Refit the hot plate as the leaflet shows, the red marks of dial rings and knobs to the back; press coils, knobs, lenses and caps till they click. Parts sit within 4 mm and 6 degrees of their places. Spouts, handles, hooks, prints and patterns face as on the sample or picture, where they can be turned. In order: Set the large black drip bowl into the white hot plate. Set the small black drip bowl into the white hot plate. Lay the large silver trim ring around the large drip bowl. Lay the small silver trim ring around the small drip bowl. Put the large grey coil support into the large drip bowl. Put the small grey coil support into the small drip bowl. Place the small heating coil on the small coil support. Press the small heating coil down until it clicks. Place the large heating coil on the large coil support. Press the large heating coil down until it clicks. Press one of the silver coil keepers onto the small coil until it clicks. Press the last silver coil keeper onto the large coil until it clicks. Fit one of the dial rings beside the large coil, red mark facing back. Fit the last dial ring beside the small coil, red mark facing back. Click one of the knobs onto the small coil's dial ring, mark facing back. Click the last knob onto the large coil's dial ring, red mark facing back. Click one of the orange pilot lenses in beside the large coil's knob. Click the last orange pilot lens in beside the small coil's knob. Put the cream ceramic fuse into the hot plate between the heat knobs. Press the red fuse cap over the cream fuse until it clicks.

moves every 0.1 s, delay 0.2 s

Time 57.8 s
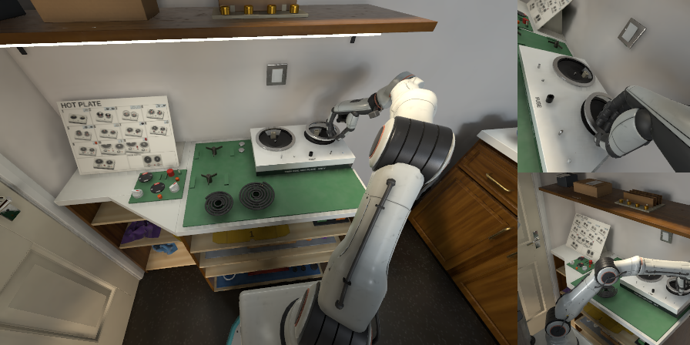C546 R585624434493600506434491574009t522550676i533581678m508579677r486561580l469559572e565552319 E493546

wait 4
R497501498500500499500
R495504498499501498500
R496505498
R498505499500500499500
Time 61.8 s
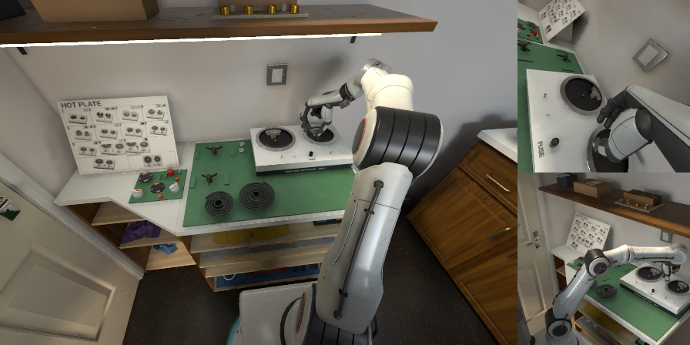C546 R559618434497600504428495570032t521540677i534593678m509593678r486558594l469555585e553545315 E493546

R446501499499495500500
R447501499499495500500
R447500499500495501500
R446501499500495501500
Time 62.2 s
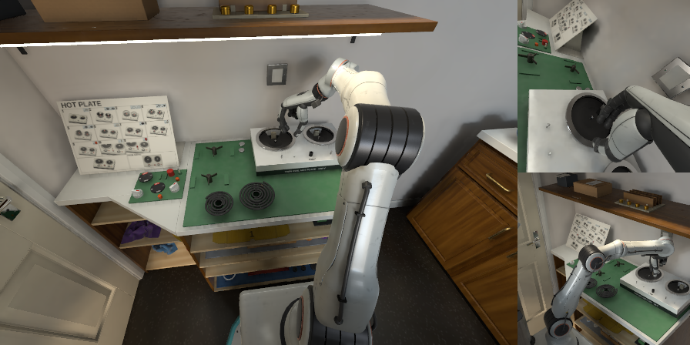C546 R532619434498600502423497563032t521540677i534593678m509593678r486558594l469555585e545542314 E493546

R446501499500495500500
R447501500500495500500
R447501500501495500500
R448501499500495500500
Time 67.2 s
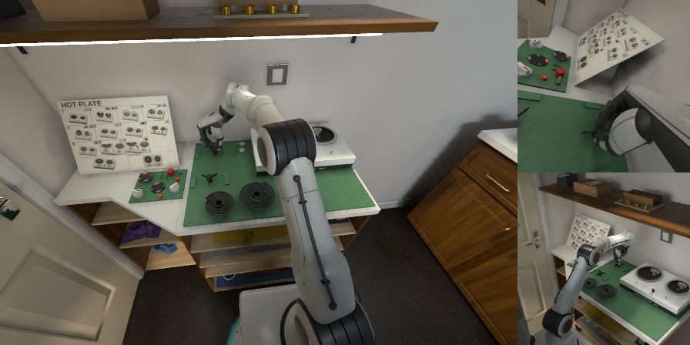C546 R449641435500600499408500540014t521549677i534583678m509584678r486558594l469555585e514558330 E493546

Rm500495498r500500496l501501496
Rm500495498r500500496
Rr500501496l501501497
Rt501510497i498494498r500501496l500501497
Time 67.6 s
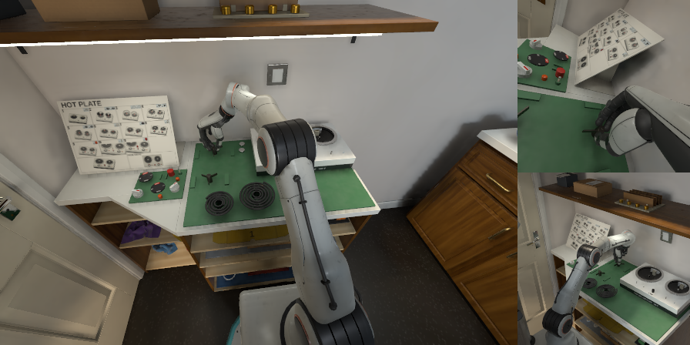C546 R449641435500600499408500540011t522551676i534584678m509583678r486558589l470557580e514558330 E493546

Rt501511497m500494498r499501496l500501497
R501497499r499501496l500501497
R501491499r499501496l500501497
R502483499t501512496m500494497
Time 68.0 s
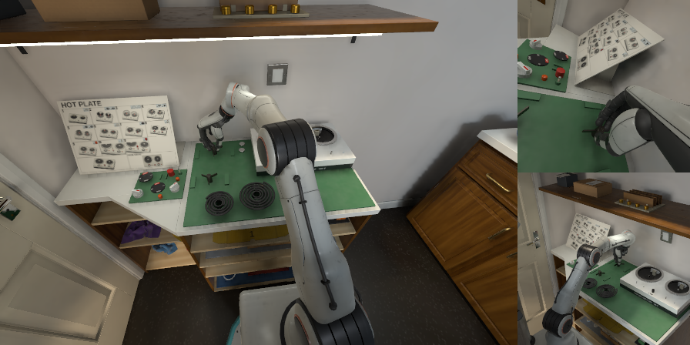C546 R449641435500600499408500540011t522551676i534584678m509583678r486558584l470558576e514558330 E493546

R505472499r500502498l500501498
R511465500i499493498
R524465501t501513496r500502499
R537470503t501514496
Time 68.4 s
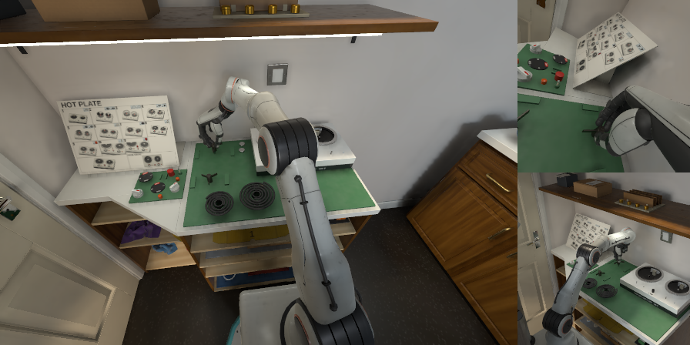C546 R450635435500600499408500540011t522551676i533584678m509583678r486559580l469559573e515557329 E493546

R547480503499501500500m499493497
R552486504
R554490504
R554490503
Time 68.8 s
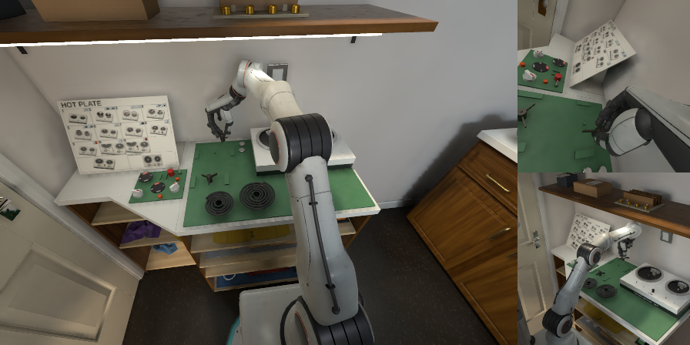C546 R461623436500600500408500540011t522552676i534584678m509583678r486561579l469560572e521553327 E493546

R555490503500501499500
R554490504
R554490504499501500500
R554490504499501500500
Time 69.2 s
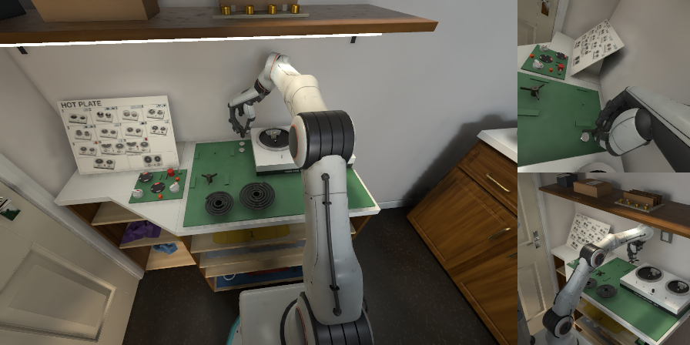C546 R486618438499600500409499541010t522552676i534584678m508583678r486561579l469560572e529551326 E493546

R553493503
R550498503
R537512502
R523523501499501499500
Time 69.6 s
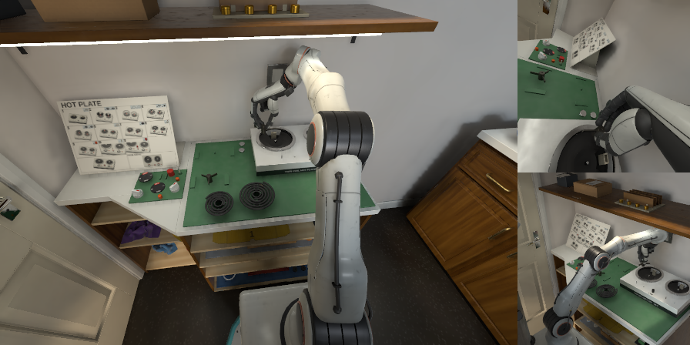C546 R509614440499600500409499542010t522552676i534584678m508583678r486561579l469560572e538552327 E493546

R510523500
R503516499
R500508499
R500502499
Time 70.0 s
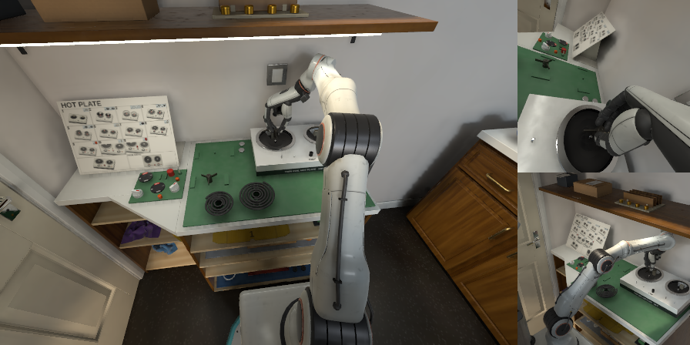C546 R521622440499600499410500543010t522552676i534584678m508583678r486561579l469560572e542554329 E493546

hold
Rt501513496i498492497
hold
hold
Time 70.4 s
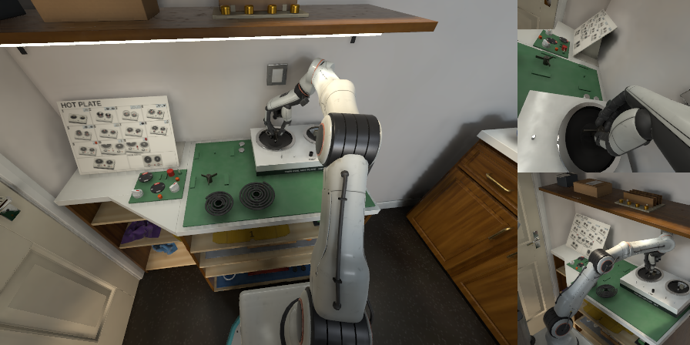C546 R521624440500600499410500543010t522552676i534584678m508583678r486561579l469560572e542554329 E493546

R499499499
hold
R499499498
hold
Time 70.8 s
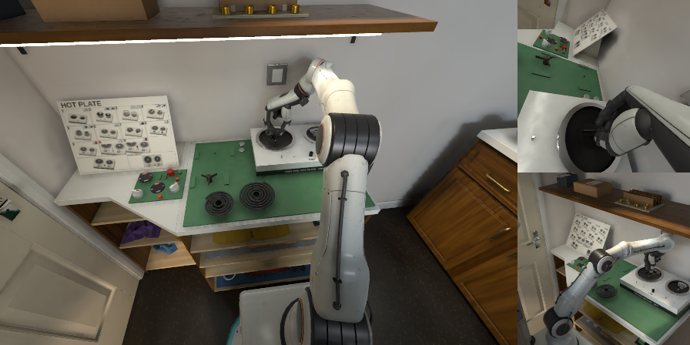C546 R521624440500600499410500543010t522552676i533584678m508583677r486561579l469560572e542554329 E493546

hold
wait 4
R502501499502499502500
R503504499503498504500
R503506498
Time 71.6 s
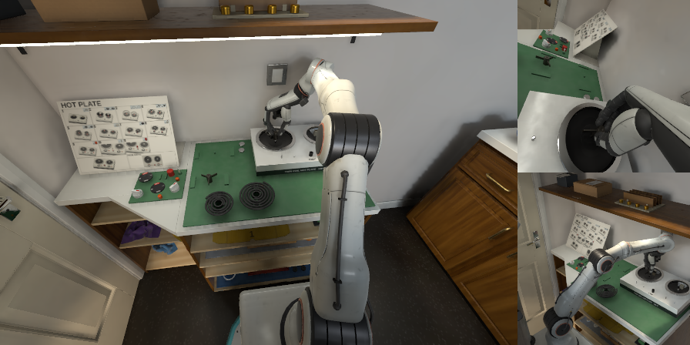C546 R520624440500600499410500543010t522552676i533584678m508583677r486561579l469560572e542554329 E493546

R501508498
R500508499
R500507499
hold
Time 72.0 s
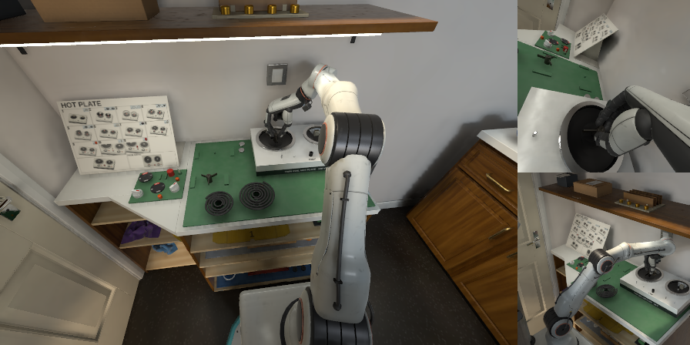C546 R521627440496600501409496542010t522552676i533584678m508583677r486561579l469560572e543553328 E493546

hold
hold
R501499499t500506498i499496499m500497499
Rt501500500i500499500m500499500
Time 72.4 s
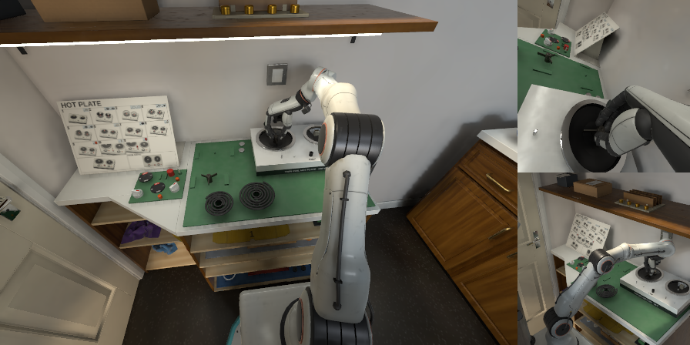C546 R521629440496600501409496542010t522552676i533584678m508583677r486561579l469560572e543554328 E493546

Rt500499500i500501500m500501500
Rt500499500i500502500m500502500
Rt500498500i500502500m500503500
Rt500498500i500503500m500503500
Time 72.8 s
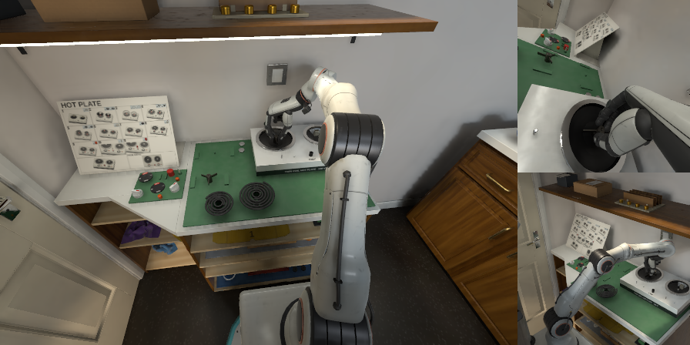C546 R521629440496600501409496542014t522550677i534586678m508584678r486561579l469560572e543554328 E493546

Rt500491500i500508500m500508500r500498505l501498504
Ri500507500l500498504
Ri500503500m501505500r500498510l501497508
Rt499498500r500498507l500499505
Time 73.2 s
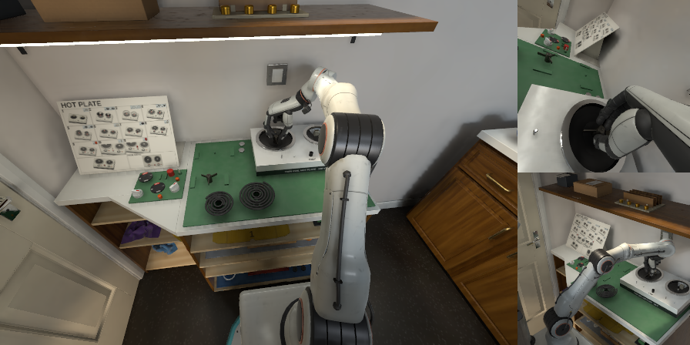C546 R521629440496600501409496542025t522544677i534592678m508590678r486560582l469558574e543554328 E493546

Rr500500505l500500504
Rr500500503l500500502
R500498499r500500503l501500502
Rl501500502
R500494499r500499502l501500502
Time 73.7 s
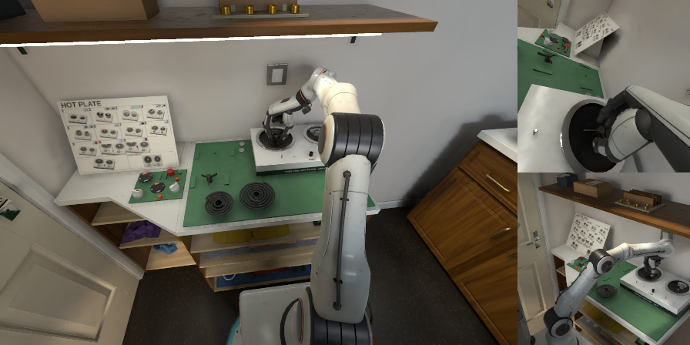C546 R521629440496600501409496542031t521540677i534593678m509593678r486558591l469557581e543554328 E493546

R500488499l500499502
R499478498500501501500
R497469497500503500500l500499501
R492471493500507500500
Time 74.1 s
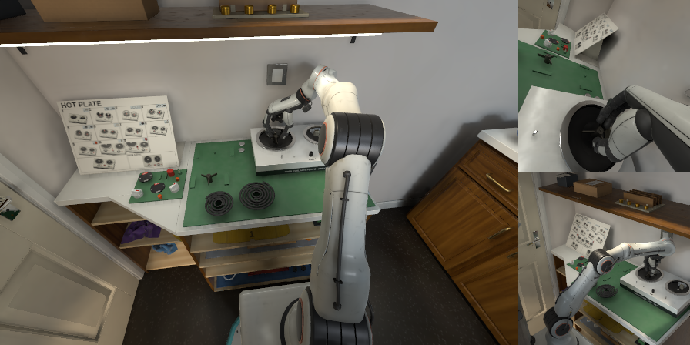C546 R521628440496600501409496542031t521540677i534593678m509593678r486557593l470557583e543553328 E493546

R484483488500513500500
R479495484500517500500l501500500
R477500483500518500500
R478502483500518500500
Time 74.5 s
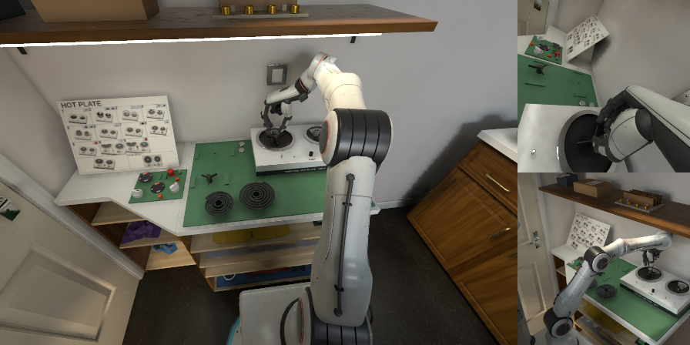C546 R519617438496600501413495549031t521540677i534593678m509593678r486557594l469555585e541547321 E493546

R478502483500518500500
R478502483500518499500
R478502483500518499500
R478503483500518499500
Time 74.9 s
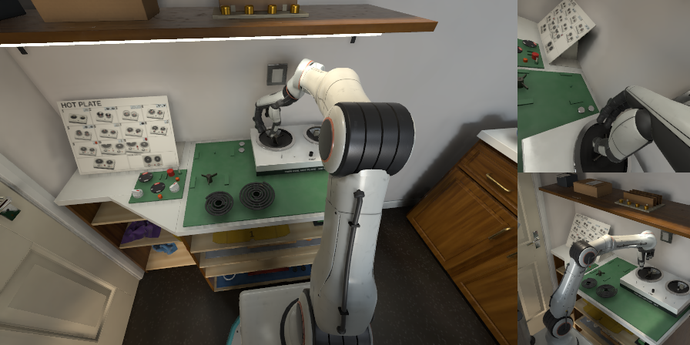C546 R508618431496600501432496573031t521540677i534593678m509593678r486557594l470556584e536538307 E493546

R478502483500518500500
R478502484500517500500
R479502484500517499500
R479502484500517500500
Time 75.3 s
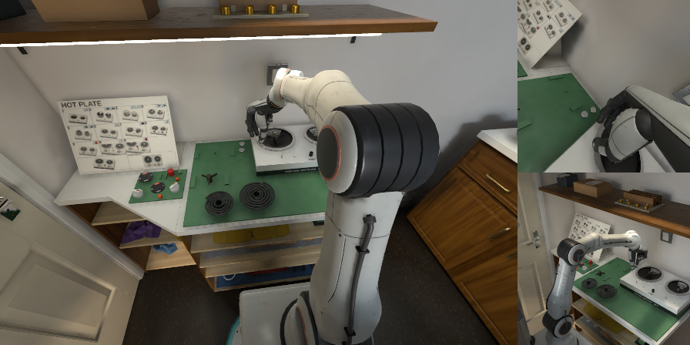C546 R498619424497600502455497589031t521540677i534593678m509593678r486557594l470556584e532533296 E493546

R479502484500517500500
R478503484499517500500
R478502484499518500500
R478502484500518499500
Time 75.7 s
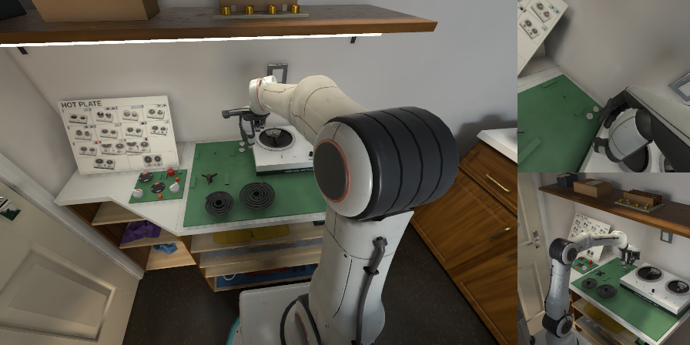C546 R490620419498600502476498597031t521540677i534593678m509593678r486557594l470556584e529531289 E493546

R478503483499518499500
R479503484499518500500
R479503485499518500500
R479504484499518500500
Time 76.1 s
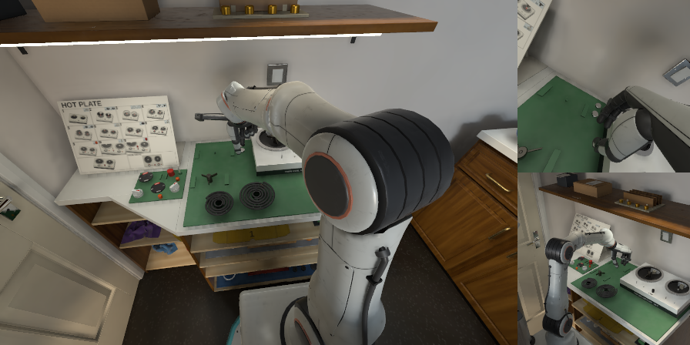C546 R480622412499600502503498600031t521540677i534593678m509593678r486557594l470556584e526530286 E493546

R478503484499519499500
R479503484499519499500
R479504483499518500500
R479504483498518500500
